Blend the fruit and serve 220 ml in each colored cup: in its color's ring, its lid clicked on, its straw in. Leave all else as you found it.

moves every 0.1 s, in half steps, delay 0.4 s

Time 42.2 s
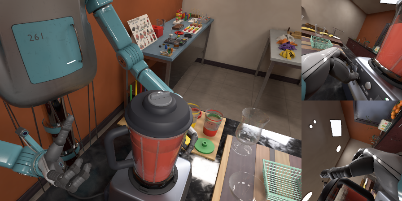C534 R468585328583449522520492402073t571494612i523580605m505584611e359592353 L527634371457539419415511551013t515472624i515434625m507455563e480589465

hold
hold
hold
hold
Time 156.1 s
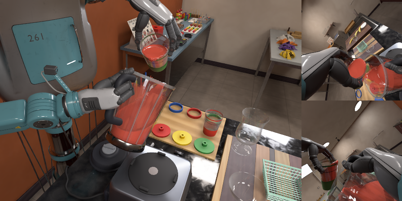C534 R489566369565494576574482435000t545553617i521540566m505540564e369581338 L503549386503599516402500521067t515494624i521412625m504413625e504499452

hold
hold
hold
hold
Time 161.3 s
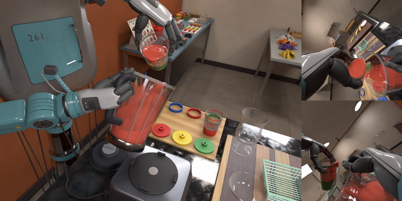C534 R489566369565494576574482435000t545553617i521540566m505540564e369580338 L503550386505597522402500521067t515494624i521412625m504413625e501495449

L498498500
hold
hold
hold
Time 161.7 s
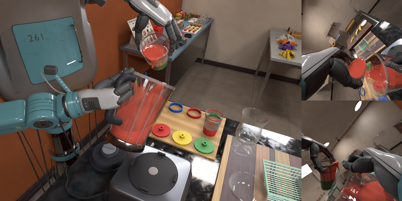C534 R489566369565494576574482435000t545553617i521540566m505540564e369581338 L503549386505597523402500521067t515494624i521412625m504413625e500495449

hold
hold
hold
hold
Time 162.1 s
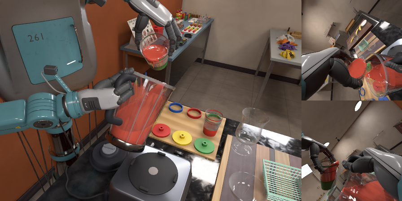C534 R489566369565494576574482435000t545553617i521540566m505540564e369581338 L503549386505597523402500521067t515494624i521412625m504413625e500495449

hold
hold
hold
hold
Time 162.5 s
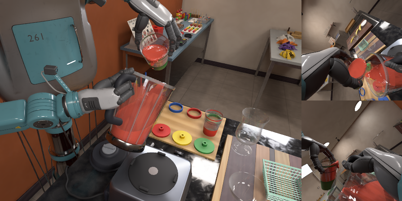C534 R489566369565494576574482435000t545553617i521540566m505540564e369581338 L503550386505597523402500521067t515494624i521412625m504413625e500495449

hold
hold
Lm501507499
hold
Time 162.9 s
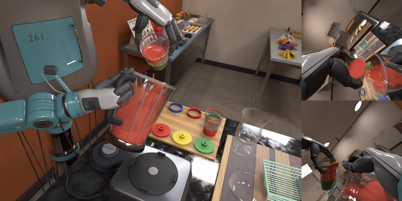C534 R489566369565494576574482435000t545553617i521540566m505540564e369581338 L503550386505597523402500521067t515494624i521412625m504413625e500495449

hold
hold
hold
hold
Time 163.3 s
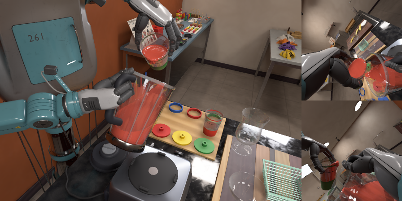C534 R489566369565494576574482435000t545553617i521540566m505540564e369581338 L503549386505597523402500521067t515494624i521412625m504413625e500495449

hold
hold
hold
hold
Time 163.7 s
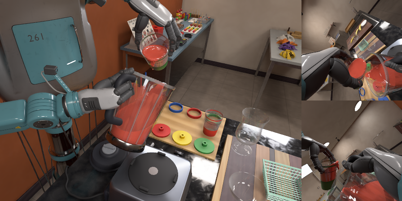C534 R489566369565494576574482435000t545553617i521540566m505540564e369581338 L503549386505597523402500521067t515494624i521413625m505413625e500495449

hold
hold
hold
hold
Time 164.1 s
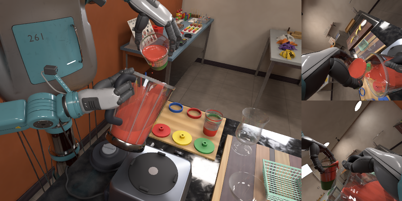C534 R489566369565494576574482435000t545553617i521540566m505540564e369581338 L503549386505597523402500521067t515494624i521413625m505413625e500495449

hold
hold
hold
hold
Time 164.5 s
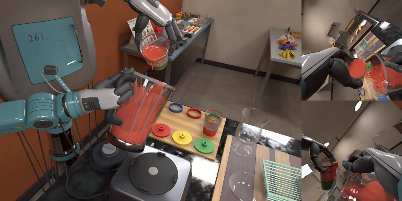C534 R489566369565494576574482435000t545553617i521540566m505540564e369581338 L503549386505597523402500521067t515494624i521413625m505413625e500495449

hold
hold
hold
hold
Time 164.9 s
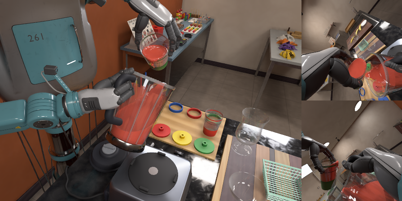C534 R489566369565494576574482435000t545553617i521540566m505540564e369581338 L503549386505597523402500521067t515494624i521413625m505413625e500495449

hold
hold
hold
hold
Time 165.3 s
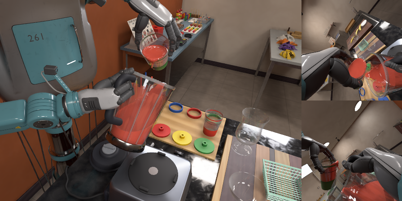C534 R489566369565494576574482435000t545553617i521540566m505540564e369581338 L503549386505597523402500521067t515494624i521413625m505413625e500495449

hold
hold
Lt501478498i499514499
hold
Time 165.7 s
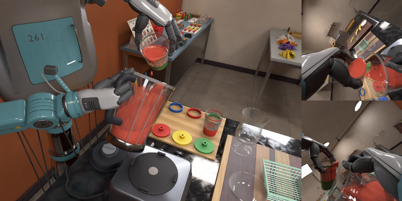C534 R489566369565494576574482435000t545553617i521540566m505540564e369581338 L503549386505597523402500521067t515494624i521413625m505413625e500495449

hold
hold
hold
hold
